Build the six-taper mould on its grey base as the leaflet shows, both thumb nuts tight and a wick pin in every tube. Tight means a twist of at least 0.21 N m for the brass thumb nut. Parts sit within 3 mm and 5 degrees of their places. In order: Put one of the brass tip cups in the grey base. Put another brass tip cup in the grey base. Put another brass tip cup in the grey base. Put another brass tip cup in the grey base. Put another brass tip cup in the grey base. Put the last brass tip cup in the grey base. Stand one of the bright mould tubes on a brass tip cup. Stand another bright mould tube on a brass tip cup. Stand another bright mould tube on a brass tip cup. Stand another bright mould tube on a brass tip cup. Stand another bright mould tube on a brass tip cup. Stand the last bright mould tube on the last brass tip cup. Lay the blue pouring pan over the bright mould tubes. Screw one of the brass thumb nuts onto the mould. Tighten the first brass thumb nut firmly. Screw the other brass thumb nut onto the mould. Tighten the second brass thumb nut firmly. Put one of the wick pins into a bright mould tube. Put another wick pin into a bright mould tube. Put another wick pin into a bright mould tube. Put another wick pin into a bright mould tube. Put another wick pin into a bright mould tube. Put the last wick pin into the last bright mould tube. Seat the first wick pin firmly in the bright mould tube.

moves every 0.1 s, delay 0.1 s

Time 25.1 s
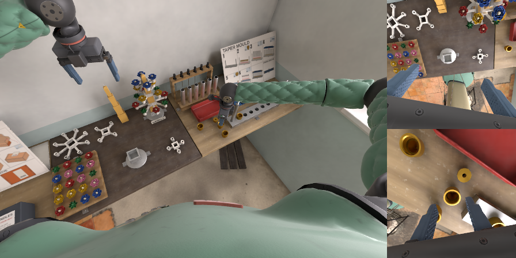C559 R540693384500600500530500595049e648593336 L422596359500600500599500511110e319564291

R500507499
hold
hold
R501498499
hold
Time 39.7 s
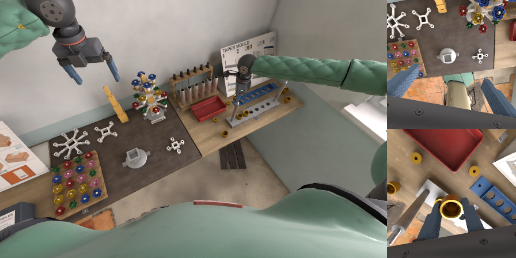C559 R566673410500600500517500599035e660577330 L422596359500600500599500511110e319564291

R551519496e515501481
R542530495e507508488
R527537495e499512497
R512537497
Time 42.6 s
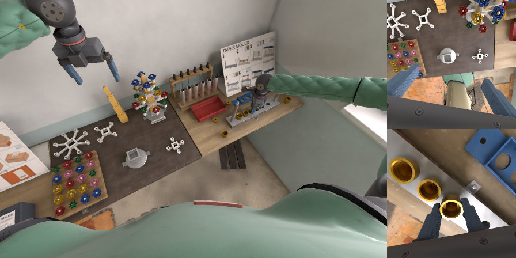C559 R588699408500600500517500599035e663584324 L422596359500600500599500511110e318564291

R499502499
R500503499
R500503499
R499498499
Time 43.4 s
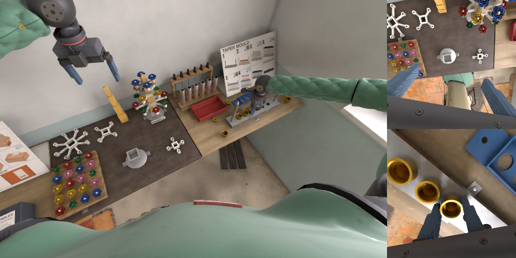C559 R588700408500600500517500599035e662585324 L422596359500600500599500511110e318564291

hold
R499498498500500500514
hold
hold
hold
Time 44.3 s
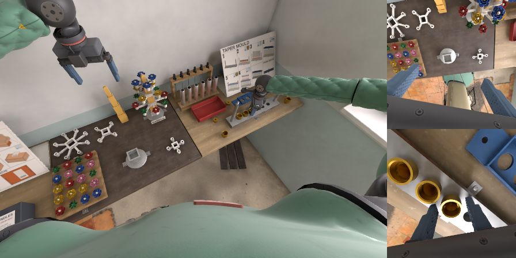C559 R588699408500600500517500599049e663583323 L422596359500600500599500511110e318564291

R494463486
R488463472
R481472459
R476482451e507495492
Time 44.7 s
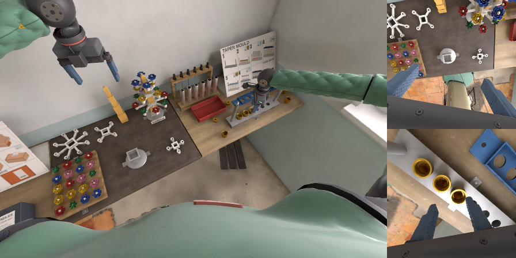C559 R583684398500600500517500599049e669578318 L422596359500600500599500511110e318564291

R472489448e504498495
R470495450e500503499
R466499450e497508502
R462501456e491512509
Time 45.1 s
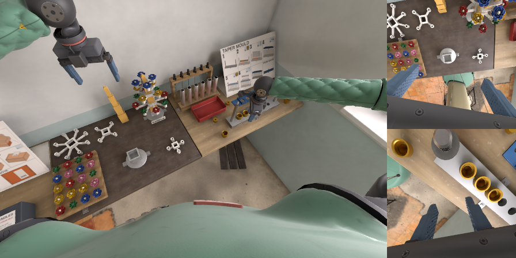C559 R573682380500600500517500599049e671578316 L422596360500600500599500511110e318565292

R457501463e484516517
R451504476500500501500e475521526
R449509492e467524533
R459518502
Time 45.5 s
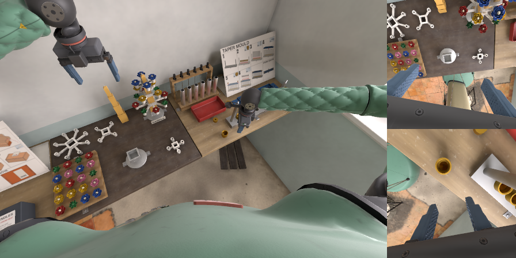C559 R551684367500600500517500599049e662585324 L422596360500600500599500511110e319565292

R473527506
R488527504
R497518502
R501509499
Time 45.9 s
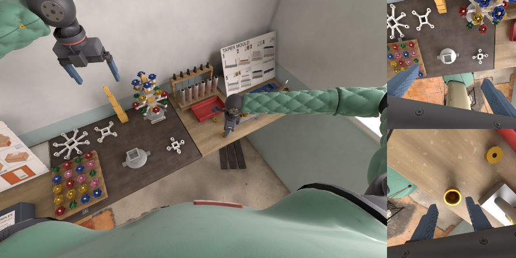C559 R544694369500600500517500599049e656593329 L422596359500600500599500511110e319564291

hold
hold
hold
hold
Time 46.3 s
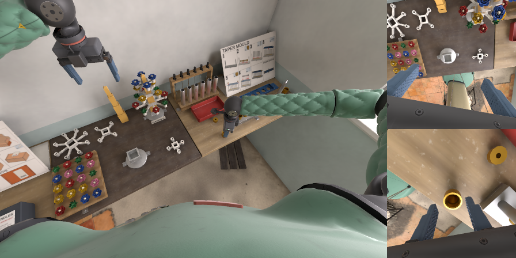C559 R544695369500600500517500599049e655593329 L422596359500600500599500511110e319564292

hold
R501499499
hold
R501499499
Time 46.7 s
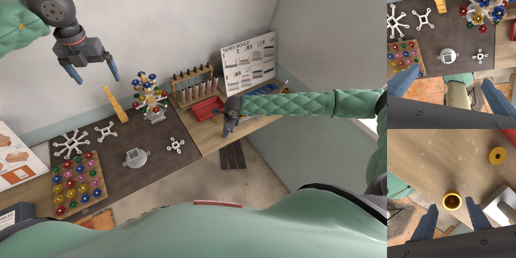C559 R544695369500600500517500599049e655593329 L422596359500600500599500511110e319564291

hold
hold
R501503499
R501508500
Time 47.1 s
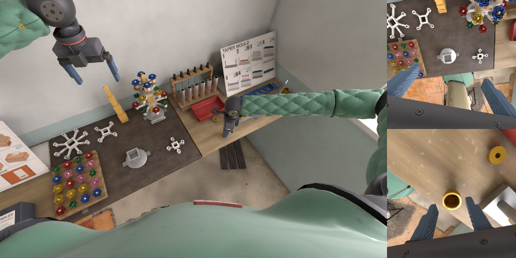C559 R544696369500600500517500599049e655593329 L422596359500600500599500511110e319564291

R501513500
R501515499
R500512498
R500508499
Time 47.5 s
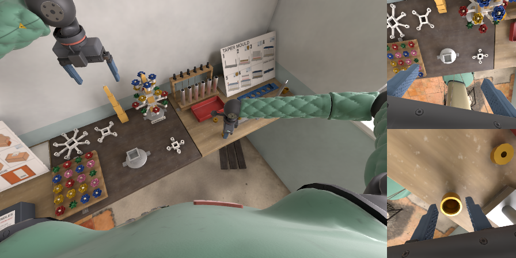C559 R545702369500600500517500599049e654596329 L422596359500600500599500511110e319564291

hold
hold
hold
R501499499500500500460
R501499499500500500460
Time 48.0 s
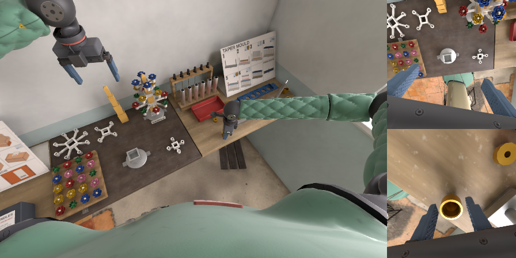C559 R545703369500600500517500599049e654597329 L422596359500600500599500511110e319564291

R500499499500500500460
R500499499500500500460
R500499499500500500490
R500499499500500500490
R500494499500500500490
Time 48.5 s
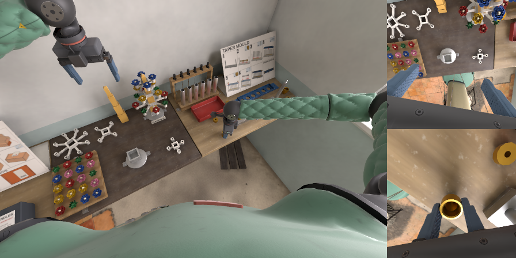C559 R545703369500600500517500599035e653597329 L422596359500600500599500511110e319564291

R501486499
R502473499e503488503
R504458500e507481502
R510450500e512476498
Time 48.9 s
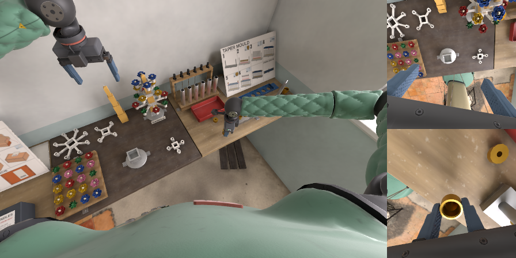C559 R545693369500600500517500599035e656592328 L422596359500600500599500511110e319564291

R519449502e518473492
R530456506e521472487
R541466511
R547479516
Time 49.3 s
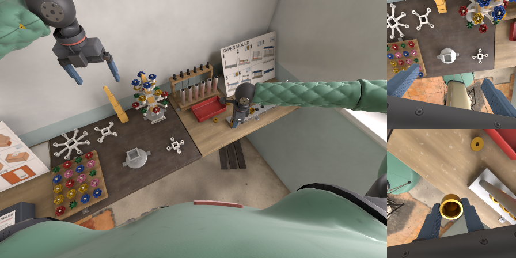C559 R557675372500600500517500599035e666580322 L422596359500600500599500511110e319565291

R551488522
R548494527
R545496533
R541496537e502493499
